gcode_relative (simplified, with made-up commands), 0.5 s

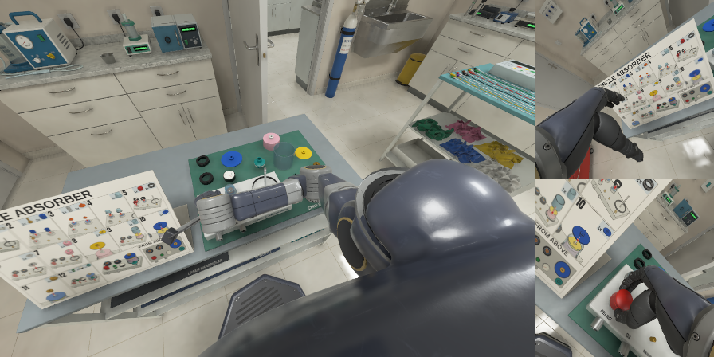R 392 1 90, -1 1 -100, 100 8 -1, 35, tips 14 21 124, 24 71 125, 6 72 125, -11 43 56, -22 42 51. L 319 371 309, 0 0 -100, -100 0 0, 96, tips 15 12 123, 21 -106 124, 4 -106 125, -13 -107 122, -28 -104 102. Base. Head -30 54. Camera 95 -36 629, 51 -30 -81, -50 -86 0

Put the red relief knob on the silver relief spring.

T1 G91 G1 X-0.9 Y-0.7 Z2.6 A0.0 B-0.1 C5.4 S40.9
T1 M100 (thumb) -1.3 -20.1 3.9
T1 M100 (index) 1.3 10.5 1.3
T1 M100 (middle) 0.4 10.7 1.9
T2 G91 G1 X0.0 Y0.3 Z-0.1
